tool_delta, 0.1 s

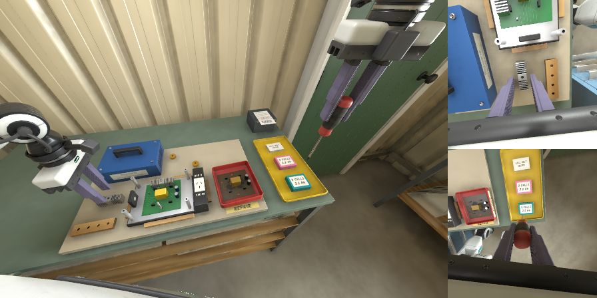R 257 189 302, 0 100 0, 100 0 -6, 29. L -371 419 227, 0 100 0, 21 0 -98, 34. Base. Head 8 45. Camera 498, 0 71 71, 100 0 0

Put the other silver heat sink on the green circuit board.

R500500499500500500471 L500501504500500500500
